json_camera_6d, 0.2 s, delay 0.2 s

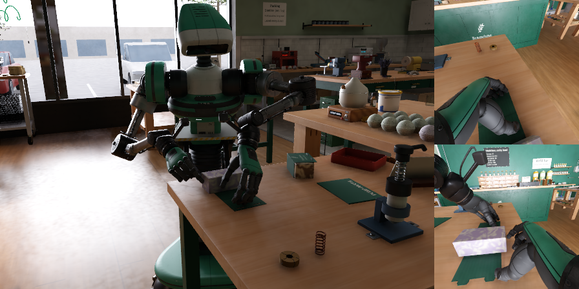R -50 105 1075, 70 71 2, 1 2 -100, 50, tips 12 1 124, 15 89 125, 6 44 74, -10 40 66, -22 39 60. L 36 131 960, -49 86 15, -41 -37 83, 71, tips 15 -4 124, 21 -90 125, 4 -90 126, -12 -90 122, -27 -91 109. Base. Camera 1269, -2 -96 -27
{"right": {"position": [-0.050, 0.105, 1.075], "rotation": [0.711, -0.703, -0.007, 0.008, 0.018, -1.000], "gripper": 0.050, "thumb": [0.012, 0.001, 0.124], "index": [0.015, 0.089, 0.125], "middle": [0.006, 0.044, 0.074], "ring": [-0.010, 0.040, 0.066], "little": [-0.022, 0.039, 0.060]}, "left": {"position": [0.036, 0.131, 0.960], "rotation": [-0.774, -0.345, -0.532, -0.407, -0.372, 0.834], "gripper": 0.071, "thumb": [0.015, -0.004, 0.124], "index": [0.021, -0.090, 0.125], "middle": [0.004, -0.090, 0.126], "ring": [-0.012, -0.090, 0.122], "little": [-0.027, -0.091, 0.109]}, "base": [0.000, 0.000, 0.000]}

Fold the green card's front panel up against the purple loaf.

{"right": {"position": [-0.049, 0.092, 1.064], "rotation": [0.711, -0.704, -0.005, 0.004, 0.011, -1.000], "gripper": 0.035, "thumb": [0.014, 0.012, 0.125], "index": [0.015, 0.089, 0.125], "middle": [0.006, 0.044, 0.074], "ring": [-0.010, 0.040, 0.066], "little": [-0.021, 0.039, 0.059]}, "left": {"position": [0.037, 0.140, 0.963], "rotation": [-0.769, -0.342, -0.540, -0.406, -0.392, 0.826], "gripper": 0.071, "thumb": [0.015, -0.003, 0.124], "index": [0.021, -0.089, 0.125], "middle": [0.004, -0.090, 0.126], "ring": [-0.015, -0.094, 0.122], "little": [-0.027, -0.091, 0.109]}, "base": [0.000, 0.000, 0.000]}
